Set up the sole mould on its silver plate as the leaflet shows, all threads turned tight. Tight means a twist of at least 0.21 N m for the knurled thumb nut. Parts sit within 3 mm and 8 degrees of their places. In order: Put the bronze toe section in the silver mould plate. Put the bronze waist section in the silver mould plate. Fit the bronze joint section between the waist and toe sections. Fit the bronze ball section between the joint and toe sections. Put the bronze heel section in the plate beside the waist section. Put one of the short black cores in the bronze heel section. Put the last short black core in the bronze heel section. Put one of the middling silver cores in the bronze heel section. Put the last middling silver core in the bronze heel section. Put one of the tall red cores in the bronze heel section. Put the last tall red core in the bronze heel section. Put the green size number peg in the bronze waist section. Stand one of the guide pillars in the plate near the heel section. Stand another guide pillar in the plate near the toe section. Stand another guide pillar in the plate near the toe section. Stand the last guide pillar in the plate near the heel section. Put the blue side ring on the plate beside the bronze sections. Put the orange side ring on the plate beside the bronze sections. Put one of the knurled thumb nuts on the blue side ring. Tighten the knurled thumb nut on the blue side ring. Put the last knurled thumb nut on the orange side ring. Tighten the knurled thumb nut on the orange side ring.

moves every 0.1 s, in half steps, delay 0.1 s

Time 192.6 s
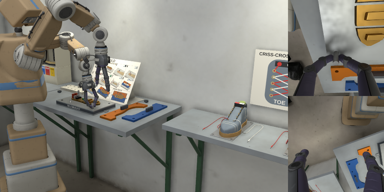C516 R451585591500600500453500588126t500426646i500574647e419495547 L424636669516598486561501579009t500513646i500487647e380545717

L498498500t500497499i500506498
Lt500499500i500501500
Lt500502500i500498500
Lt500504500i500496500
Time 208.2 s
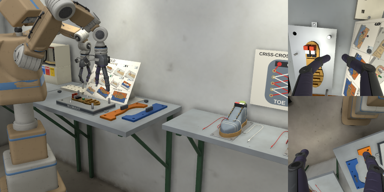C516 R451585591500600500453500588126t500426646i500574647e419495547 L398614746494600503556501583026t500522646i500479647e350524748

L457494603509536507500
L461500605509538507500
L467506604508538505500
L473512604508536503500
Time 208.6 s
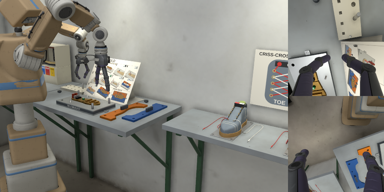C516 R451585591500600500453500588126t500426646i500574647e419495547 L390614765491599509574501567026t500522646i500479647e346524751

L477518604510534503500e499538516
L481530602510532503500e505556518
L484544593508528501500e513562513
L491550571506522502500e516562507
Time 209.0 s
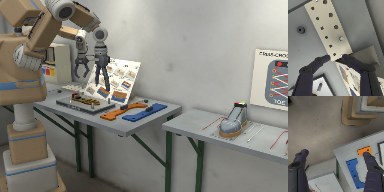C516 R451585591500600500453500588126t500426646i500574647e419496547 L384619790491598516589501545026t500522646i500479647e345533755

L495548540504512500500e516554503
L497536514e510538501
L498516502
hold
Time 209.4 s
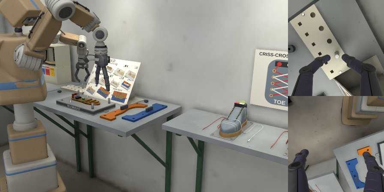C516 R451585591500600500453500588126t500426646i500574647e419496547 L383628798492598518592501538026t500522646i500479647e347541756

L500496496502502500500
hold
hold
L498498498
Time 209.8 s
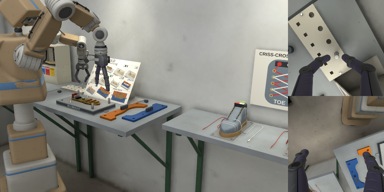C516 R451585591500600500453500588126t500426646i500574647e419495547 L384629798492598519593500538026t500522646i500479647e346541756

L498500498
L498512496
L500524496
L500528496e510532499
